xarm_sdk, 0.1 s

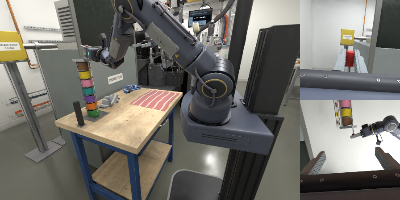R 517 -255 1243, 56 81 -15, -82 57 0, 110. L 703 40 1245, 94 -23 27, -24 -97 0, 17. Base. Camera 121 686 1247, 30 -88 -37, -95 -31 -3
right.set_servo_cartesian([517.0, -254.9, 1243.0, -179.8, 81.2, -124.6])
right.set_gripper_position(850)
left.set_servo_cartesian([703.5, 39.7, 1245.4, -0.7, -74.4, 166.9])
left.set_gripper_position(130)
base.move(0.0, 0.0, 0.0)

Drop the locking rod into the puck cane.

right.set_servo_cartesian([516.7, -254.7, 1243.2, -179.7, 81.2, -124.5])
left.set_servo_cartesian([703.3, 40.0, 1234.0, -0.8, -74.6, 166.9])
left.set_gripper_position(85)
